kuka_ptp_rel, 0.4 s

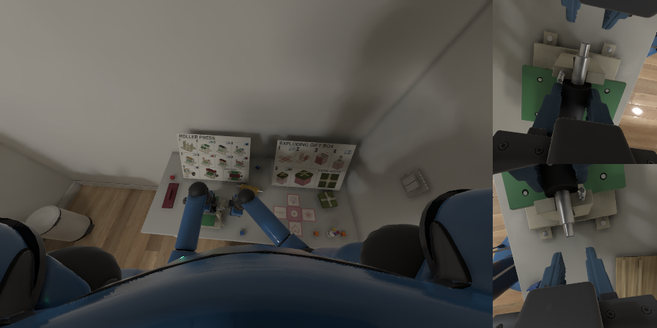R joints -37 -4 92 14 -75 -47, 356 56 90, 5 34 -94, 99 -15 0, 30. L joints -8 -9 103 4 -94 -90, 372 157 108, -1 -7 -100, -99 15 0, 35. Torso joints 845. Base. Camera 99 -4 957, 53 -3 -85, -6 -100 0

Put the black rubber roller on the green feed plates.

L: PTP_REL {A1 1.74, A2 0.00, A3 -1.78, A4 2.16, A5 1.64, A6 -1.49}
L: GRIP(0.0)
